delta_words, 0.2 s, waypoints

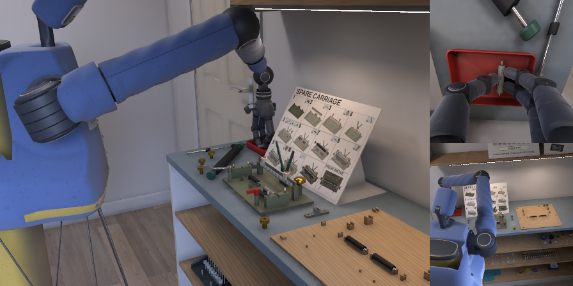R 167 568 1781, 0 100 0, -39 0 92, 8, tips 0 -16 177, 15 14 178, -15 14 178. Base. Camera 597, -1 30 95, 100 5 0

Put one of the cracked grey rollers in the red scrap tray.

R down 1 tipaway 0 open 2t500498500i500501500m500502500 B500500500
